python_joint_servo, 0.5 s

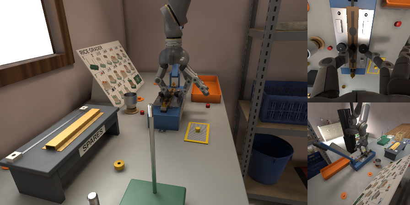R joints 1 48 -47 106 31 57 101, 487 -318 98, 0 1 -100, -99 13 0, 34, tips 0 -29 177, 30 123 159, 0 28 179, -30 124 157. Torso joints 786. Base. Camera 482 397 356, 11 -91 -39, -99 -10 -4
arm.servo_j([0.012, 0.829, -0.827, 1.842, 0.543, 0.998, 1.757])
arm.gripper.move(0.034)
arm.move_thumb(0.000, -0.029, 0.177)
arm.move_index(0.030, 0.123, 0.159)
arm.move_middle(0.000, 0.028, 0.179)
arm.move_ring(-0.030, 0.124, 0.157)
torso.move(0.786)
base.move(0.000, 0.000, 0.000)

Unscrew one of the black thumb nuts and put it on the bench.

arm.servo_j([0.103, 0.815, -0.810, 1.848, 0.531, 0.973, 1.693])
arm.gripper.move(0.021)
arm.move_thumb(0.000, -0.026, 0.176)
arm.move_index(0.030, 0.126, 0.156)
arm.move_middle(0.000, 0.020, 0.177)
arm.move_ring(-0.030, 0.123, 0.157)
base.move(0.000, 0.000, -0.001)
